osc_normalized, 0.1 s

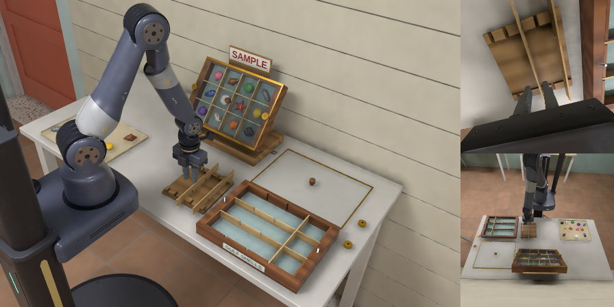R 360 -125 882, 0 0 -100, 6 -100 0, 24. Base. Camera -460 -880 1840, 64 47 -61, 61 -79 3

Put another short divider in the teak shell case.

[0.026, 0.001, -0.014, 0.000, 0.000, 0.000, 0.56, 0.000, 0.000, 0.000]
